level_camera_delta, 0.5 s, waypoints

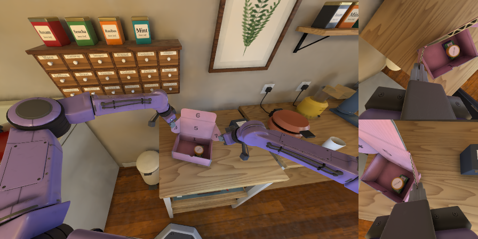R 222 503 388, -22 82 53, 92 -1 40, 2. L -39 482 464, 23 95 20, 61 2 -80, 2. Base. Camera 665, 0 69 73, 100 0 0

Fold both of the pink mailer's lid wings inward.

R445515484521589504499 L531512463516412486498
